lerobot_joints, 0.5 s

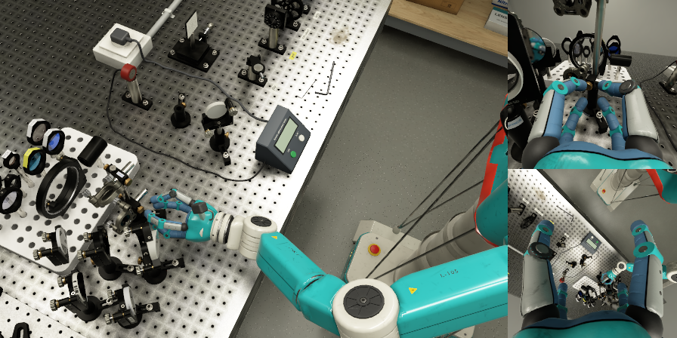R joints 139 20 -92 35 136 -115 -39, 419 -5 504, 0 0 -100, 0 100 0, 126, tips 0 -73 123, 72 0 123, 0 72 123, -72 0 123. L joints 61 56 -89 75 -32 -49 -88, 697 416 94, 99 16 -4, 14 -64 76, 27, tips 0 20 123, 20 0 123, 0 -20 123, -20 0 123. Torso joints 517. Camera 385 696 963, 18 -46 -87, -90 -43 4
{"right_j1.pos": 138.7, "right_j2.pos": 19.6, "right_j3.pos": -91.6, "right_j4.pos": 35.4, "right_j5.pos": 136.0, "right_j6.pos": -115.2, "right_j7.pos": -38.8, "right_grip.pos": 100, "right_thumb_x.pos": 0.0, "right_thumb_y.pos": -72.5, "right_thumb_z.pos": 123.2, "right_index_x.pos": 72.4, "right_index_y.pos": 0.0, "right_index_z.pos": 123.3, "right_middle_x.pos": 0.0, "right_middle_y.pos": 72.4, "right_middle_z.pos": 123.3, "right_ring_x.pos": -72.4, "right_ring_y.pos": 0.0, "right_ring_z.pos": 123.3, "left_j1.pos": 60.6, "left_j2.pos": 56.2, "left_j3.pos": -89.0, "left_j4.pos": 74.6, "left_j5.pos": -32.2, "left_j6.pos": -49.2, "left_j7.pos": -87.5, "left_grip.pos": 21, "left_thumb_x.pos": 0.0, "left_thumb_y.pos": 20.2, "left_thumb_z.pos": 122.7, "left_index_x.pos": 20.0, "left_index_y.pos": 0.0, "left_index_z.pos": 123.0, "left_middle_x.pos": 0.0, "left_middle_y.pos": -19.8, "left_middle_z.pos": 123.0, "left_ring_x.pos": -20.2, "left_ring_y.pos": 0.0, "left_ring_z.pos": 123.3, "t1.pos": 517.3}

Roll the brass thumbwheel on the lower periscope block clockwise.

{"right_j1.pos": 138.6, "right_j2.pos": 19.9, "right_j3.pos": -91.6, "right_j4.pos": 36.0, "right_j5.pos": 136.1, "right_j6.pos": -114.9, "right_j7.pos": -38.6, "right_grip.pos": 100, "right_thumb_x.pos": 0.0, "right_thumb_y.pos": -72.5, "right_thumb_z.pos": 123.2, "right_index_x.pos": 72.3, "right_index_y.pos": 0.0, "right_index_z.pos": 123.3, "right_middle_x.pos": 0.0, "right_middle_y.pos": 72.3, "right_middle_z.pos": 123.3, "right_ring_x.pos": -72.3, "right_ring_y.pos": 0.0, "right_ring_z.pos": 123.3, "left_j1.pos": 60.8, "left_j2.pos": 57.1, "left_j3.pos": -90.2, "left_j4.pos": 72.5, "left_j5.pos": -37.7, "left_j6.pos": -44.6, "left_j7.pos": -81.6, "left_grip.pos": 18, "left_thumb_x.pos": 0.0, "left_thumb_y.pos": 19.1, "left_thumb_z.pos": 122.6, "left_index_x.pos": 18.8, "left_index_y.pos": 0.0, "left_index_z.pos": 123.0, "left_middle_x.pos": 0.0, "left_middle_y.pos": -18.6, "left_middle_z.pos": 123.0, "left_ring_x.pos": -17.9, "left_ring_y.pos": 0.0, "left_ring_z.pos": 123.3, "t1.pos": 518.6}
